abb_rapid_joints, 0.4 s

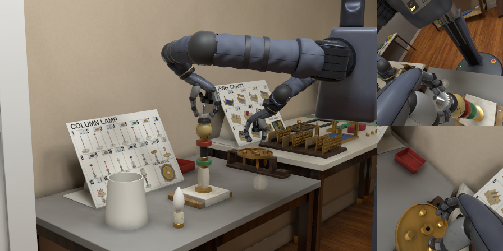R joints 82 71 -116 127 25 -59 91, 448 -296 133, 0 0 -100, 99 -16 0, 44, tips 15 17 125, 24 76 126, 6 76 125, -10 41 66, -21 39 59. L joints 97 32 -100 81 134 -91 -101, 483 120 301, 0 -1 -100, 84 54 0, 35, tips 15 -22 124, 24 -72 125, 6 -72 125, -10 -40 66, -21 -39 60. Torso joints 729. Base. Camera -208 1562 560, 45 -87 -19, -89 -46 0
T_ROB_R: MoveAbsJ [82.1,70.8,-115.7,126.6,25.1,-59.3,90.7], vmax, fine, tool0;
T_ROB_R: g_MoveTo 43.9;
T_ROB_R: Set_thumb [15.2,17.1,124.7];
T_ROB_R: Set_index [24.1,75.9,125.5];
T_ROB_R: Set_middle [5.8,76.0,125.2];
T_ROB_R: Set_ring [-9.6,40.5,65.6];
T_ROB_R: Set_little [-21.4,39.4,59.2];
T_ROB_L: MoveAbsJ [97.1,32.2,-100.0,81.3,133.7,-90.7,-100.6], vmax, fine, tool0;
T_ROB_L: g_MoveTo 35.3;
T_ROB_L: Set_thumb [14.5,-21.7,124.2];
T_ROB_L: Set_index [23.7,-72.2,125.5];
T_ROB_L: Set_middle [5.8,-71.8,125.0];
T_ROB_L: Set_ring [-9.7,-40.0,65.9];
T_ROB_L: Set_little [-21.1,-38.7,59.7];
Set_torso [729.2];
Set_base [0.0,0.0,0.0];

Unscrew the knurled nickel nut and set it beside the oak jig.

T_ROB_R: MoveAbsJ [82.2,70.9,-115.7,126.8,25.2,-59.5,90.6], vmax, fine, tool0;
T_ROB_R: g_MoveTo 44.2;
T_ROB_R: Set_thumb [15.2,17.1,124.8];
T_ROB_R: Set_index [24.1,76.0,125.5];
T_ROB_R: Set_middle [5.8,76.1,125.2];
T_ROB_R: Set_ring [-9.7,40.2,66.2];
T_ROB_R: Set_little [-21.3,39.6,58.7];
T_ROB_L: MoveAbsJ [99.1,20.2,-103.6,75.7,125.8,-109.7,-135.9], vmax, fine, tool0;
T_ROB_L: g_MoveTo 25.5;
T_ROB_L: Set_thumb [14.6,-26.1,124.2];
T_ROB_L: Set_index [23.7,-66.1,125.5];
T_ROB_L: Set_middle [5.8,-67.8,125.0];
T_ROB_L: Set_ring [-9.8,-40.1,65.8];
T_ROB_L: Set_little [-21.2,-39.2,59.3];
Set_base [0.0,-0.1,0.0];
